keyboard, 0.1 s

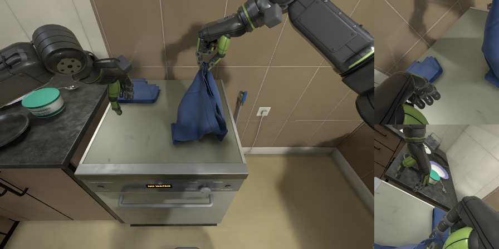R 49 222 443, -22 97 5, -95 -23 22, 0, tips 15 38 123, 17 53 124, 7 45 63, -10 43 56, -22 42 51. L -190 319 398, 0 100 -1, -17 -1 -99, 57, tips 15 -11 125, 21 -83 125, 4 -83 125, -12 -83 122, -27 -85 109. Base. Head 0 46. Camera 529, 0 72 69, 100 0 0

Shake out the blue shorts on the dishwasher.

R> a1 r16 w2 e1 j1
